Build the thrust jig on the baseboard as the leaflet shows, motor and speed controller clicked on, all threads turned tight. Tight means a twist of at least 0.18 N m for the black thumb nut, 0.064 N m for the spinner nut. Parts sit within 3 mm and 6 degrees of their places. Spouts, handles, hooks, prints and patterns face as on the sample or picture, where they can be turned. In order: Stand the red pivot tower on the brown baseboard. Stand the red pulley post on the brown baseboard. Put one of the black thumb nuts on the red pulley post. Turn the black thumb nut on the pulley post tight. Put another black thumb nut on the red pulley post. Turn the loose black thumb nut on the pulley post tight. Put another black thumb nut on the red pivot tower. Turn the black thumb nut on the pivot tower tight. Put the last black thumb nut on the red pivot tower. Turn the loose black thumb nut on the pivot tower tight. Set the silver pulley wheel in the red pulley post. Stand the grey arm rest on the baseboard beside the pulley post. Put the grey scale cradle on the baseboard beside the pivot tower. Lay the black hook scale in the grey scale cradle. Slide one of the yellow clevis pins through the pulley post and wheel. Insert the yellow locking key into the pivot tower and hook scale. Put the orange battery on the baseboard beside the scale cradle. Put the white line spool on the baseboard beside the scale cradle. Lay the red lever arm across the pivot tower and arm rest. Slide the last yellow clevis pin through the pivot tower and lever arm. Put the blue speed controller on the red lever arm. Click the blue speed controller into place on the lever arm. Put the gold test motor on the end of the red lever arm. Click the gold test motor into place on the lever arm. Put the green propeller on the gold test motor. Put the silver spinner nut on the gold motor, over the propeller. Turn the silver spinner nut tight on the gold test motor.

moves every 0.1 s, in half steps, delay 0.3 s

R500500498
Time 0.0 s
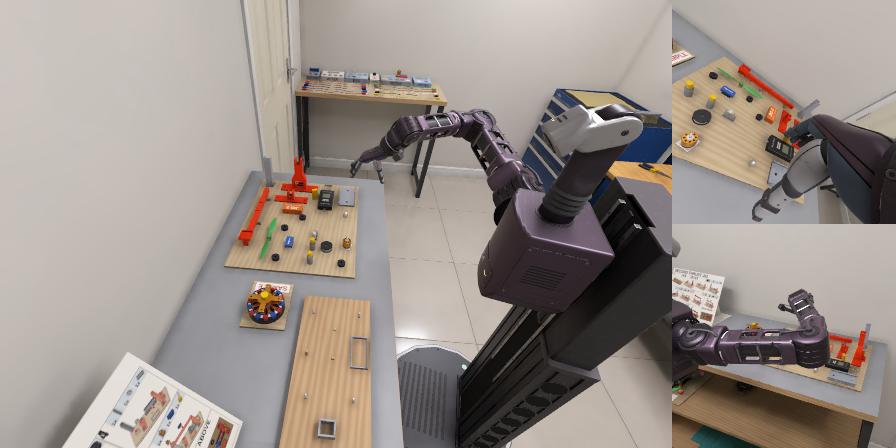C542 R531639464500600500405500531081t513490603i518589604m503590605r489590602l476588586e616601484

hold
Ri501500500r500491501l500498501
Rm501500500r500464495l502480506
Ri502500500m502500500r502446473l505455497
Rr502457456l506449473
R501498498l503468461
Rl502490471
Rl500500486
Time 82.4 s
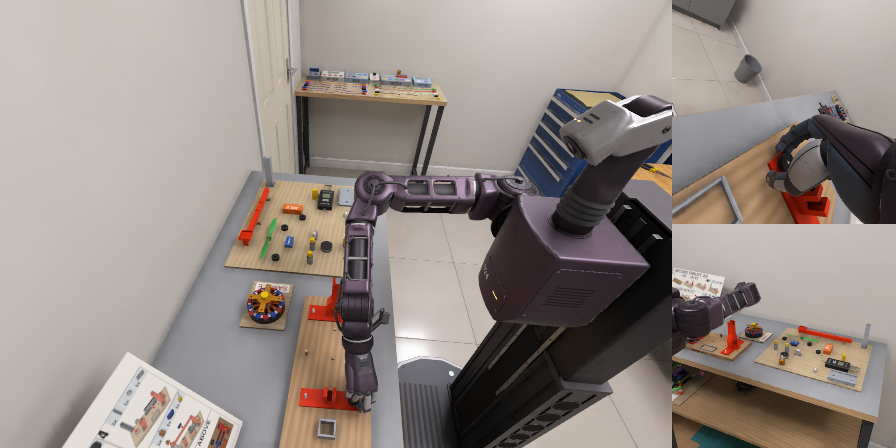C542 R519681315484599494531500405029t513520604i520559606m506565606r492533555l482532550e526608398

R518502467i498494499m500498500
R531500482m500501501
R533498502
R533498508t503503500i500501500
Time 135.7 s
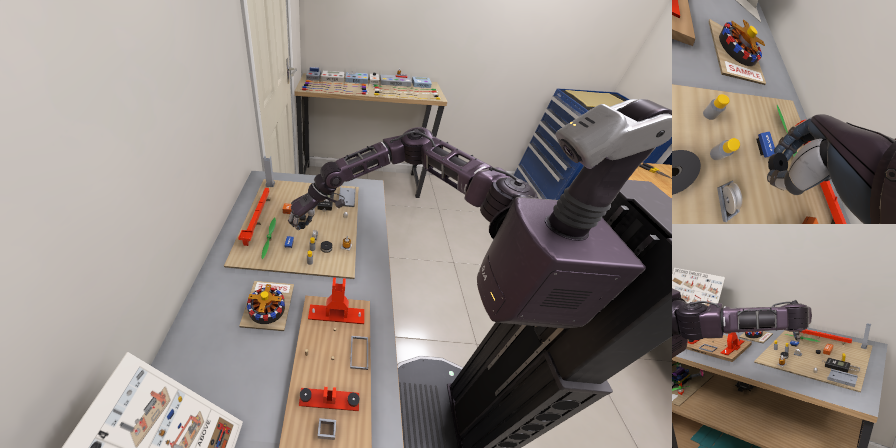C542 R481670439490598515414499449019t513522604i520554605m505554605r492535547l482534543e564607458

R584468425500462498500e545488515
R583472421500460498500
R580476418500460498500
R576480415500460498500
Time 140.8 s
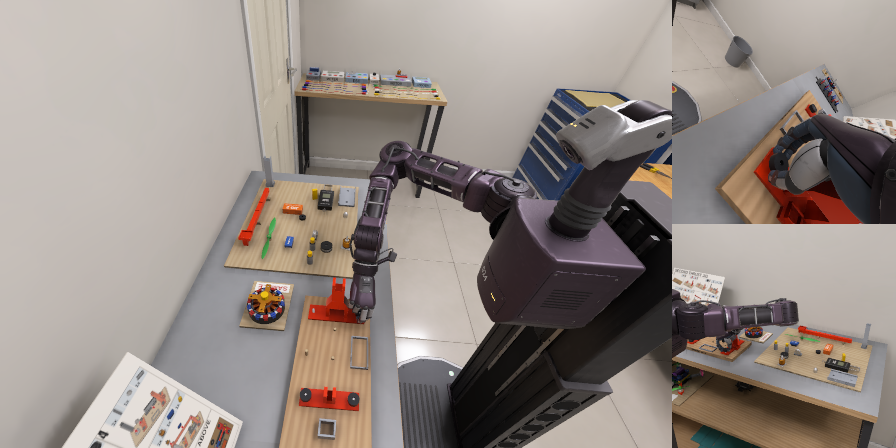C542 R524680365484599499507500400019t511522604i521553606m505555605r491536547l482535543e548612445

hold
hold
hold
Rt502510498i499496499m500495499
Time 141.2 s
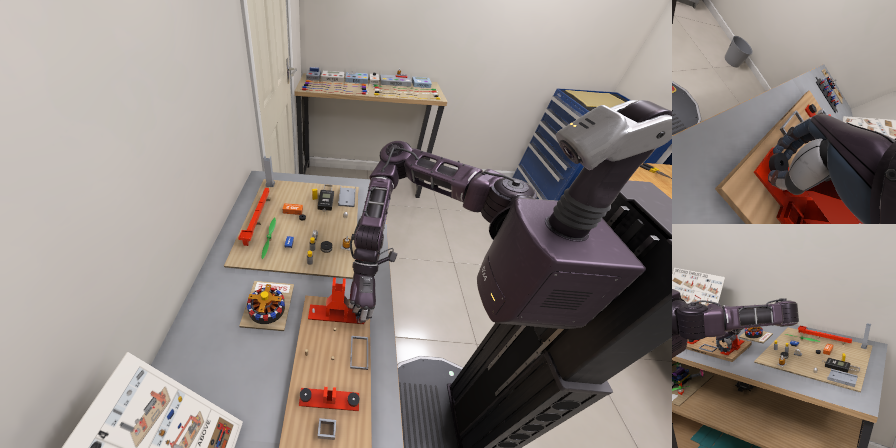C542 R524680365484599499507500400019t512522604i521553606m505555605r491536547l482535543e549612446

Rt500503500i500499500m500499500
Rt500499500i500501500m500501500
Rt500497500i500503500m500503500
Rt500497500i500504500m500504500
Rt500497500
Rt501500500i500505500m500502500r500499502l500500501
Ri499503500r500498503l500499503
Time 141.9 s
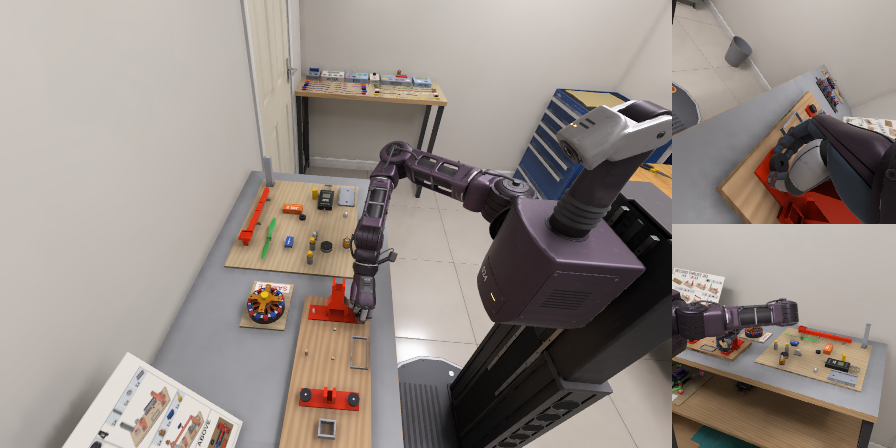C542 R524680365484599499507500400022t512520604i521554606m504556606r491536547l482535543e549612446

R502498500500498502500m501501499r500498505l501498504
R502498500498488509500r500499503l501499504
R502498501498478517500r500500502l500500503
R502498501497472521500r500500502l500500502
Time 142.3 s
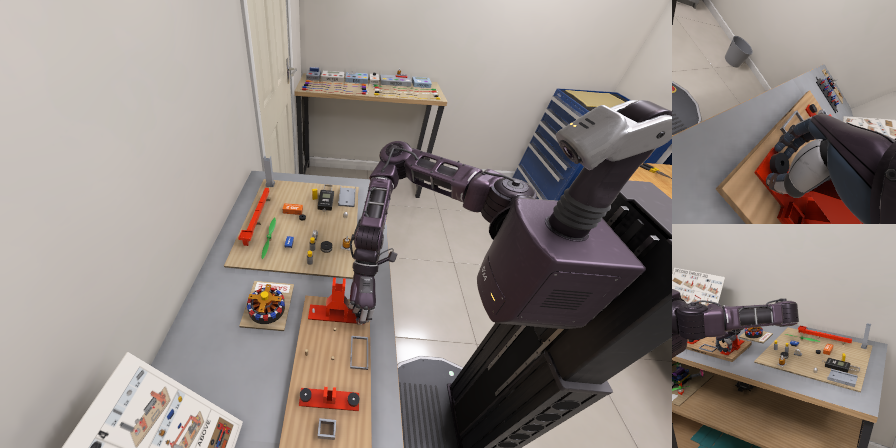C542 R524680365484599499507500400028t512519604i521559606m504559606r492535549l482535544e549612446

R502498500495472520500
R494498485497480513500r500500502l500500501
R489500472r500500502l500500501
R500500477e486498487
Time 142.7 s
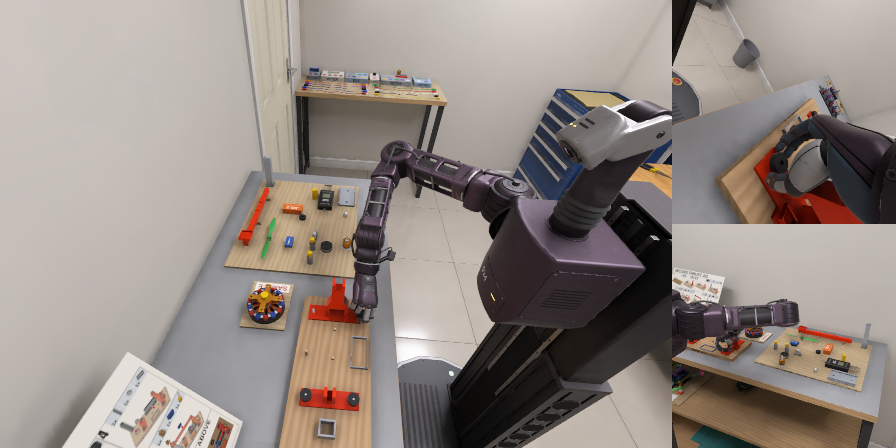C542 R524680365475597495519500402028t512519604i520560606m505560605r492534552l482533548e550612447

R519500493e503498503
R532500504t500505500e515498517
R535500510t502507500e517498518
R527498524t504509500
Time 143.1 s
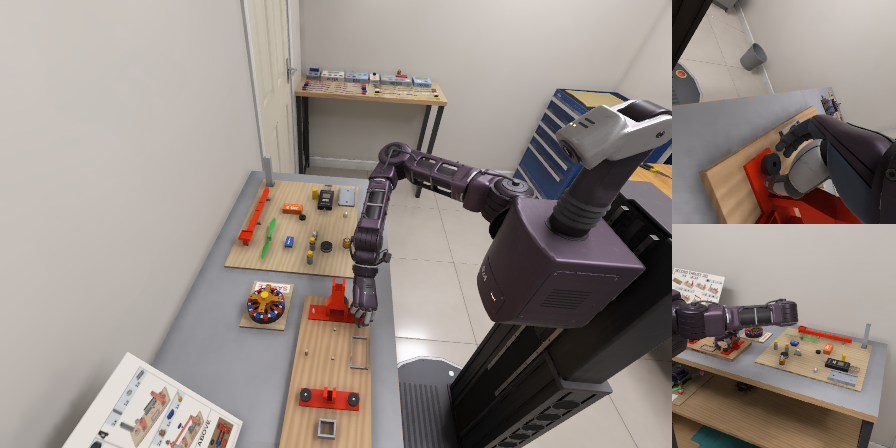C542 R523680362470595492527500404032t512515605i520560606m505560605r492534555l482533549e548612445

R510498541t504509499
R485500531t502503499
R466500504t500499500
R451500487500500500500t499497500
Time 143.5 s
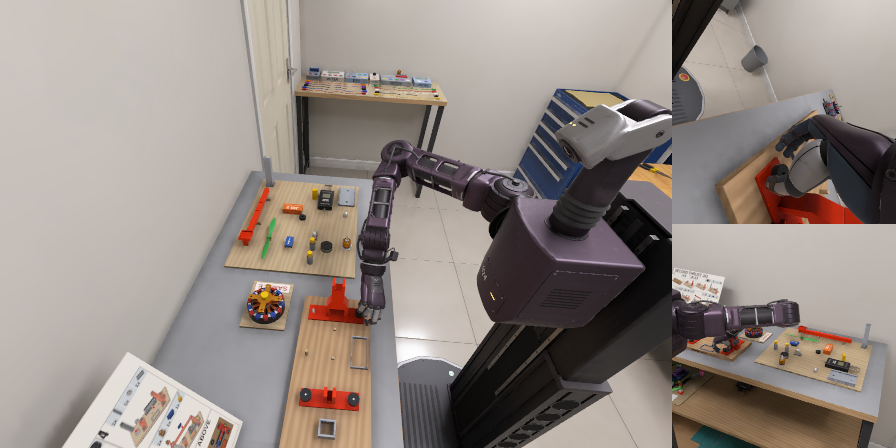C542 R528680365470595492527500404029t512518605i520560606m505560605r492534555l482533550e551612448

R451500484m499493500
R475502473m499492499
R507502461i498494499m499497500
R528500470i499495499m499500500
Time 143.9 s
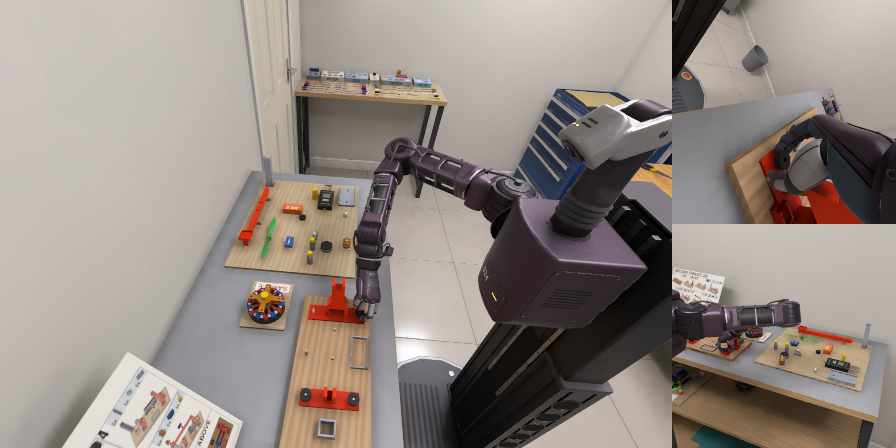C542 R524680367470595491528500404031t513520604i521562606m506565606r492534555l482533550e551611448

R534498489i500499499m500501500
R536498503
R535498510t504505500i500501500
R527498524t506508500m500501500e525492525
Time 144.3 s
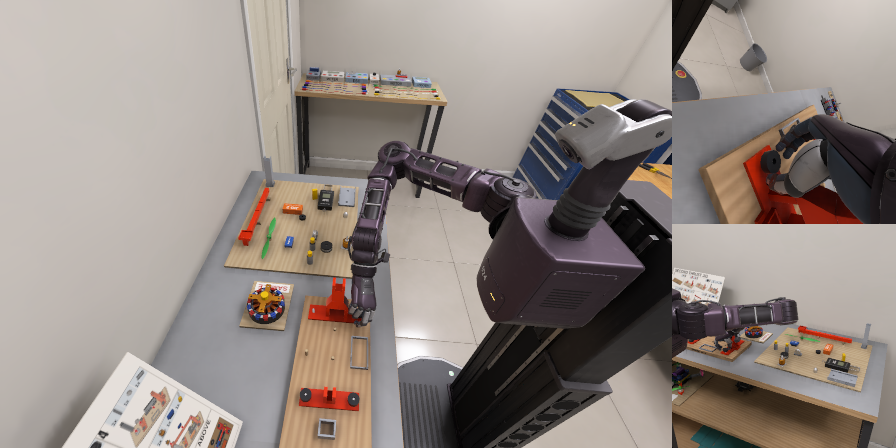C542 R522680362470595491528500404030t511517604i520559605m505558605r492534555l482533550e547611444

R510500541t505509499e530486528
R485500529t501503500
R466500504t499499500
R452498489
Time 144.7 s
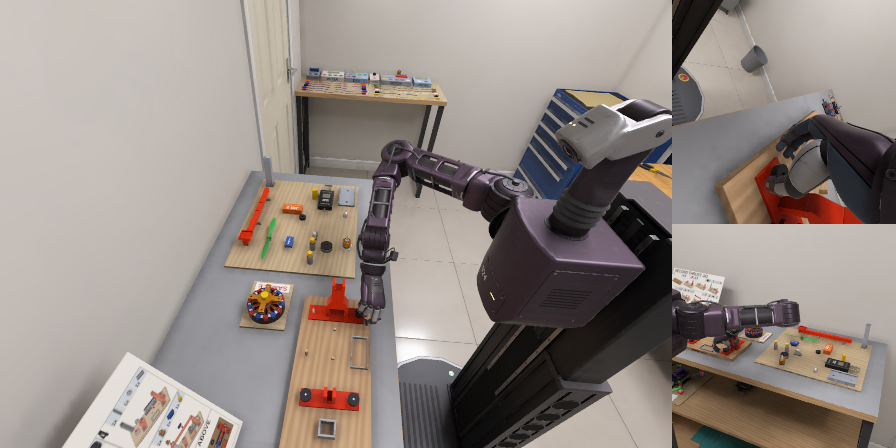C542 R528680365470595491527500404029t512518605i520560605m505559605r492534555l482533550e551611448

R451500484m499493499
R475502473m500492499
R505502462i499494499m500497499
R528500470i499495500m500501500
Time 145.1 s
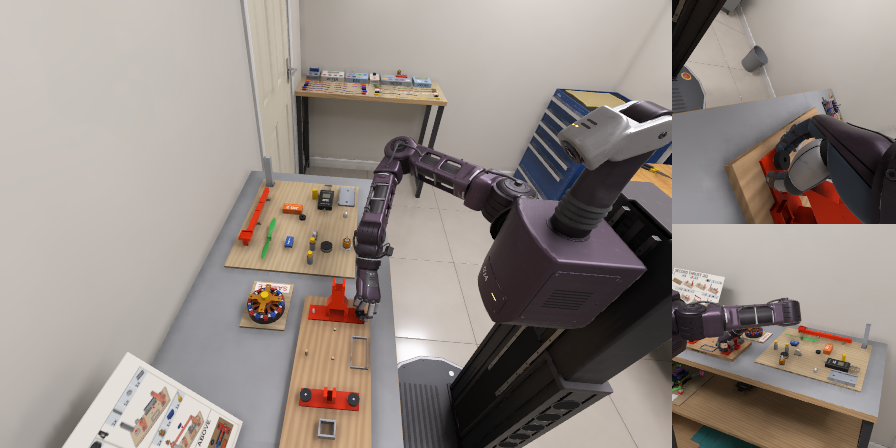C542 R524680367471595491528500404031t513520604i521562605m506565606r492534555l482533550e551610448

R532498490i500499500
R536498503
R537498507t504505500i500501500e517500516
R527498524t505507500e525492525
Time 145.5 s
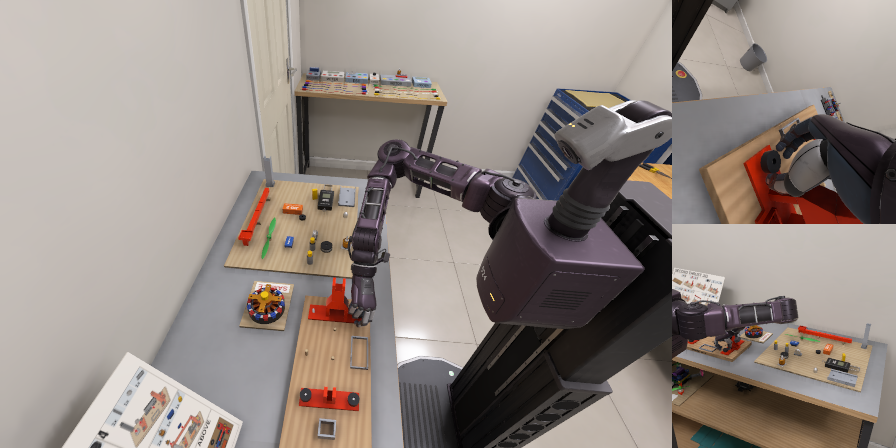C542 R522680362470595492527500404029t511517605i520559605m505559605r492534555l482533550e547610444

R508500539t504508499e531484531
R483502531t501503500
R467500506t499500500
R454500489m500496499
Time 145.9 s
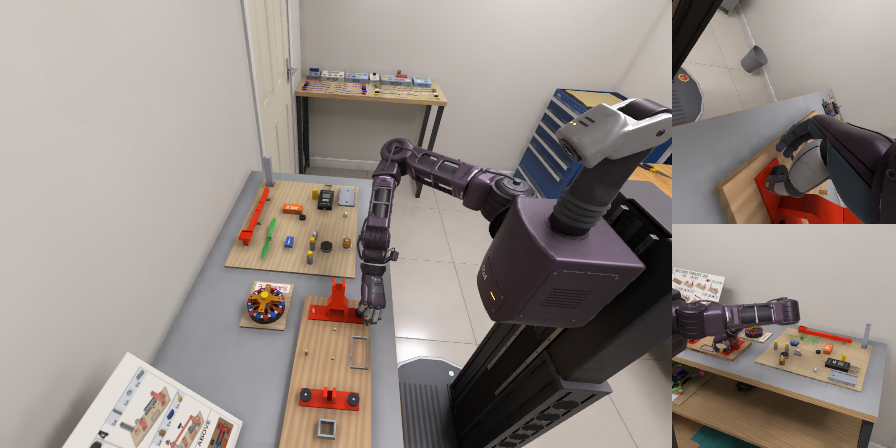C542 R528680364470595491527500404030t512518605i520559605m505560605r492534555l482533550e550610447

R451500484t499499500m499493499
R475502473t500499500m499492499
R505502462i499494499
R528500470i499495499m499500500
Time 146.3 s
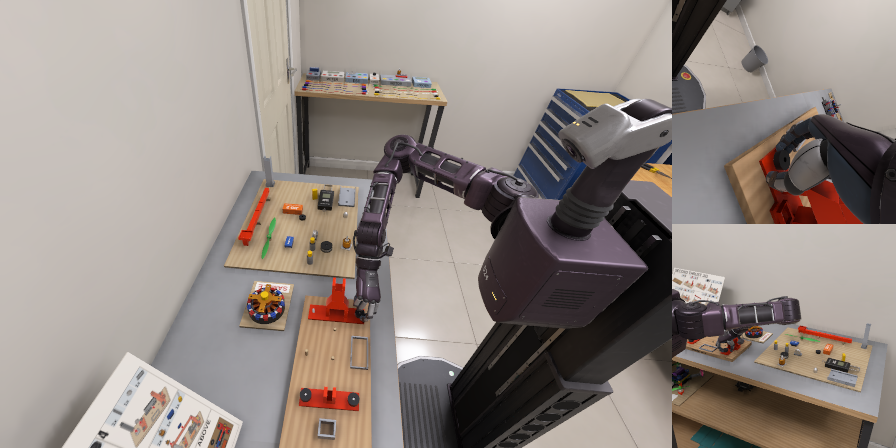C542 R524680367470595491528500404031t513520605i521562606m506565606r492534555l482533550e550609448

R534498489i500499500m500502500e503496505
R536498503e511496512
R537498507
R525498525t505507499
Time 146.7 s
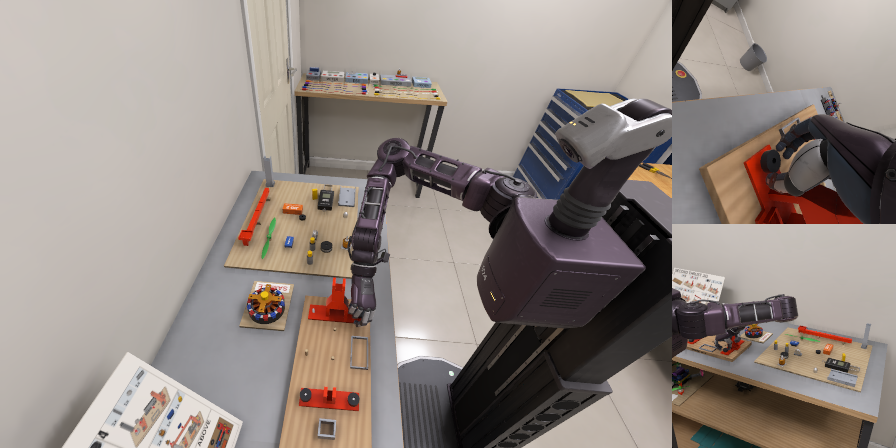C542 R522680362470595492527500404029t512517605i520559605m505558605r492534555l482533550e546609444

R510500539t504508499
R483500529t501503500
R467500506t499500500
R452500489
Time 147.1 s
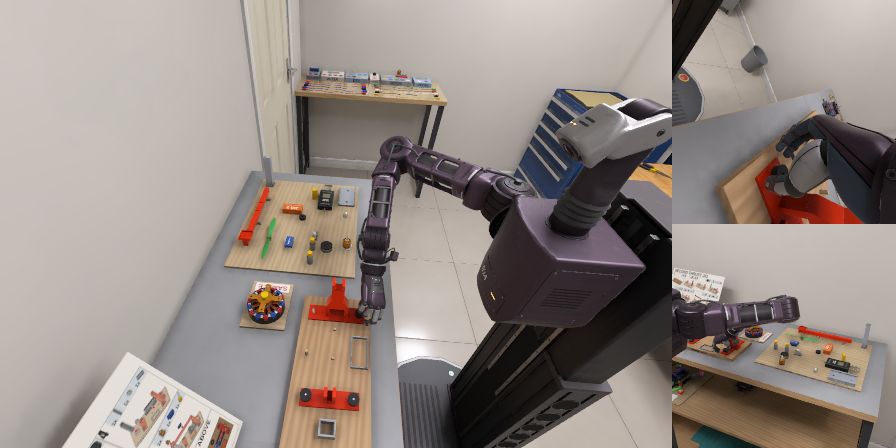C542 R528680365470595491527500404030t512517605i520559605m505560605r492534555l482533550e549608447

R451502484t499499500m499493499
R474502471m499492499
R504502460t500499500i498494499e472494470
R516498465i499496499m501500500e481490480
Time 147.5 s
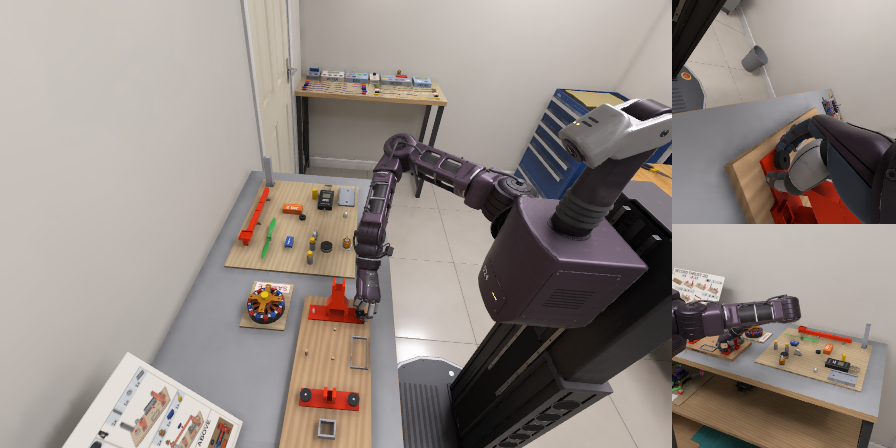C542 R524680367471595491528500404031t513520604i521562606m506566606r492534555l482533550e550607447

Ri500499500m500501500e492494492
Rt501502500
R503500497t501504500m500501500
hold
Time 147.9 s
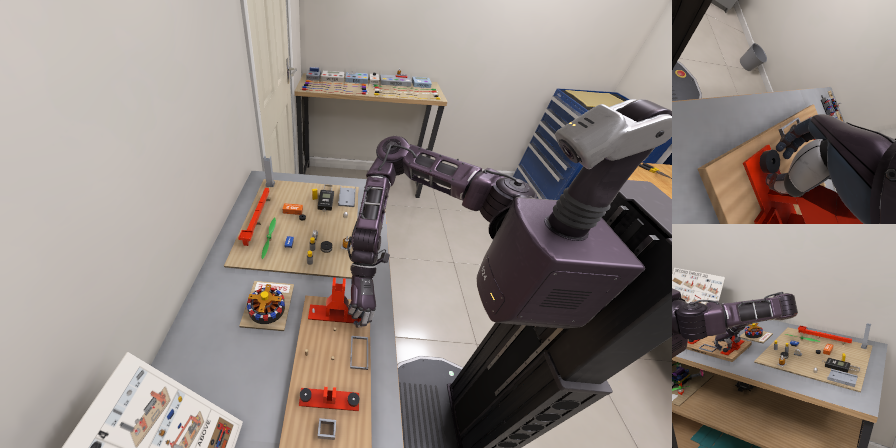C542 R522680362470595492527500404029t512517604i520559605m505558605r492534555l482533550e545607442

Rt502505500
R508500500
R520500505t503506499
R531500509t504506499
R539500507
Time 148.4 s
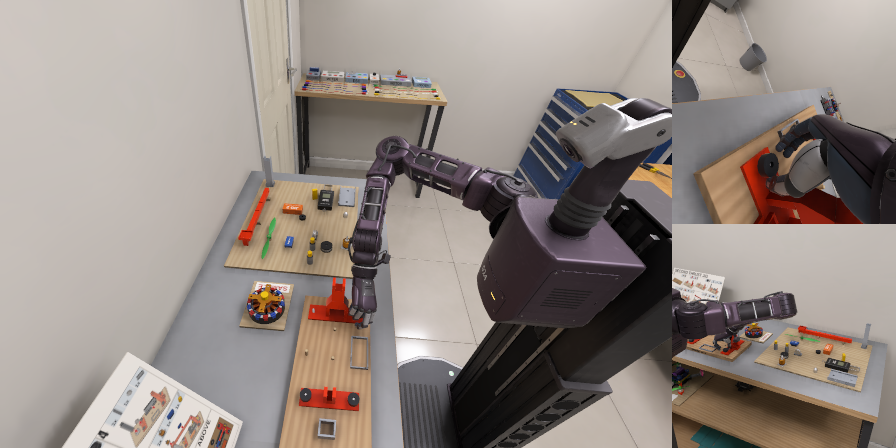C542 R522680361470595491527500404031t511516605i520559605m505560605r492534555l482533550e545607442

R534498514t508509499
R519498534t507511499
R495500538t503506499
R474500519t498498500e501488504
